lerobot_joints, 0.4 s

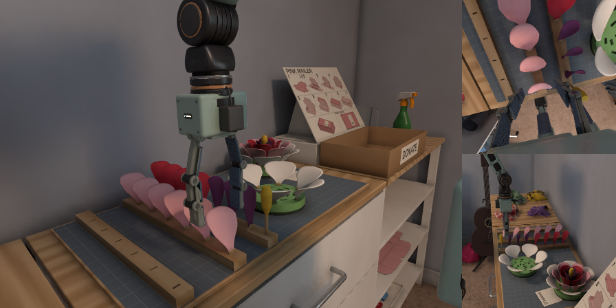R joints -14 30 -6 124 6 27 4, 419 62 906, -1 0 -100, -1 -100 0, 76. Torso joints 415. Base. Camera 75 369 1108, 69 -68 -25, -71 -70 -3
{"j1.pos": -14.1, "j2.pos": 30.1, "j3.pos": -5.8, "j4.pos": 123.7, "j5.pos": 6.3, "j6.pos": 26.8, "j7.pos": 3.7, "grip.pos": 55, "t1.pos": 415.5, "forward.pos": 0.0, "left.pos": 0.0, "turn_left.pos": 0.0}

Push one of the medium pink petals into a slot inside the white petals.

{"j1.pos": -13.8, "j2.pos": 31.8, "j3.pos": -5.4, "j4.pos": 123.8, "j5.pos": 6.6, "j6.pos": 25.0, "j7.pos": 3.5, "grip.pos": 55, "t1.pos": 415.5, "forward.pos": -0.1, "left.pos": 0.0, "turn_left.pos": 0.0}
